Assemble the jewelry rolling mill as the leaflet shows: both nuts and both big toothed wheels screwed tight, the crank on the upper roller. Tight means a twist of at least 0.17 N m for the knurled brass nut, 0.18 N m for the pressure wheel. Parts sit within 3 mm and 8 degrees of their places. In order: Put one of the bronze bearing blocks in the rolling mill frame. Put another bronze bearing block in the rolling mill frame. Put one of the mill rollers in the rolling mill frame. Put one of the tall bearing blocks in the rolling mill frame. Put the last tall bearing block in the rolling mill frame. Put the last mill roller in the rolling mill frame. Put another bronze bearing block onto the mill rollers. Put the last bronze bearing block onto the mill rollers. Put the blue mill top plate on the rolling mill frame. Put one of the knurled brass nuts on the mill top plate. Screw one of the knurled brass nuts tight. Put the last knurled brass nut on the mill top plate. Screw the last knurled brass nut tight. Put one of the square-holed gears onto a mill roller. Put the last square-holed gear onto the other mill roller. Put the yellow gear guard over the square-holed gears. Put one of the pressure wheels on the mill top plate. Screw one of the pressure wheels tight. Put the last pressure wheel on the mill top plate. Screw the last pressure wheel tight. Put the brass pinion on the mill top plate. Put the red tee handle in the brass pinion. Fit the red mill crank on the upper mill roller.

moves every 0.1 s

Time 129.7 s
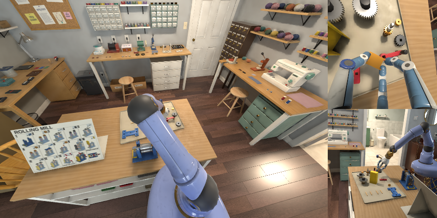C545 R503672394518588545592502460029t500460652i512507646m489508646e485562307

R493531475
R496531484499500501500
R497527492
R500520497
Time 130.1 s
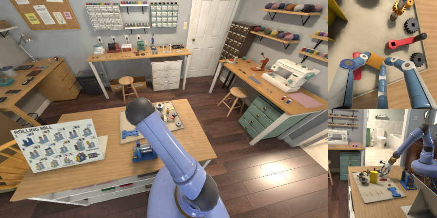C545 R501684387517588544592503460029t500460652i512507646m489508646e483566309

R500514499
R500507499500500500500
hold
hold
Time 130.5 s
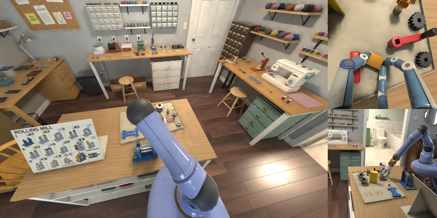C545 R501689386517588544591503460029t500460652i512508646m489508646e482568311

hold
Rt500492499i499499501m500499500
Ri498498501m499498501
Rt500492499i497497500
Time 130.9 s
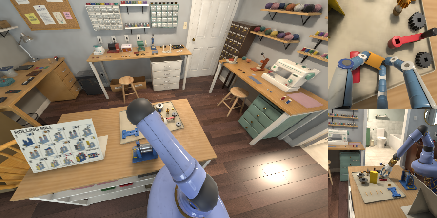C545 R501689386517588544592503460031t500457651i512507647m488507646e482568311

Rt500491499i499499500
Rt500490499
Ri502501500m501501499
hold
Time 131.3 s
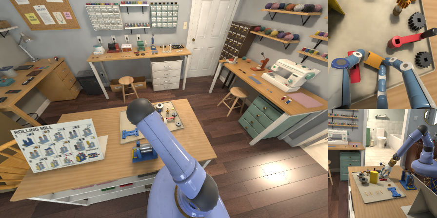C545 R501689386517588544592502460038t500445650i511506647m488506647e482568311

Ri501501500
hold
Rt500501500
hold
Rt500504499
Rt500505499
R501498500t500505499
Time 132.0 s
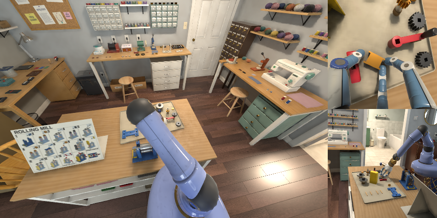C545 R501689386517588544592503460037t500447649i512507647m489507646e482568311

R502495499t500505499
R500490495t500505499
R498485492499499499500t500505499
R496481493495491497500t500504499
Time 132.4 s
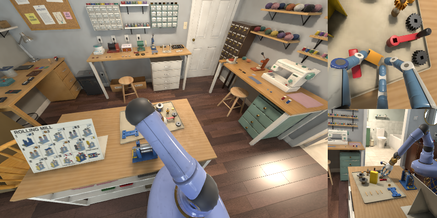C545 R501685384517588544592502460033t500453648i512507647m489507646e483565308

R496481496491482494500t500502499
R498485502488476492500
R498490505486472492500
R499492508486469493500
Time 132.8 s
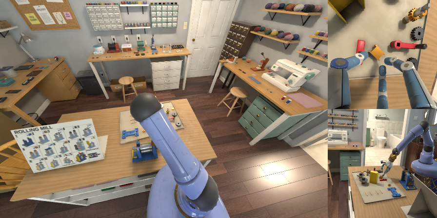C545 R500679384514593534599488494032t500455647i512507647m489507646e490559309

R500493508486469494500
R499494508487469495500
R499495508487468497500
R499496508487468498500
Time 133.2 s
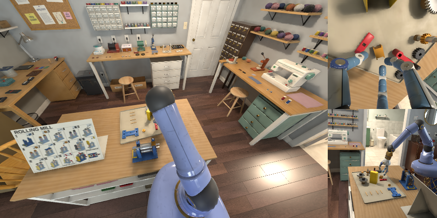C545 R499676387509598520589483543032t500455647i512507647m489507646e501558316

R500496509488468499500
R499497510489467501500
R499498510489468502500
R499501510491473502500
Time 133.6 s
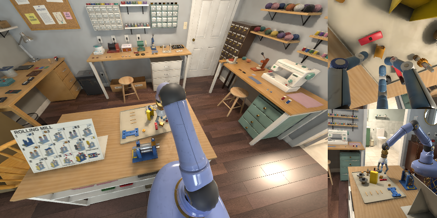C545 R498675390503600505557494582032t500455647i512507647m489507646e510562325

R499504508494480502500
R500503505497489501500
hold
hold
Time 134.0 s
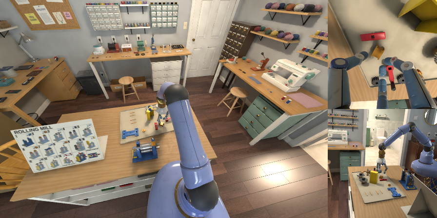C545 R498676392501600500541500591032t500455647i512507647m489507646e513565329

hold
Rt500504500i504502500m495502501
Rm495502501
Rm495502500
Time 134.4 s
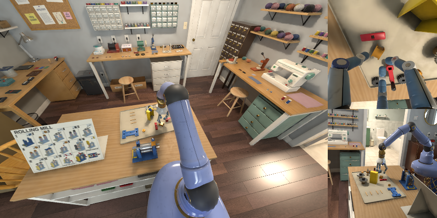C545 R498676392501600500541500591034t500457647i514508647m486508647e513565329

Ri503501500
hold
hold
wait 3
R500508499
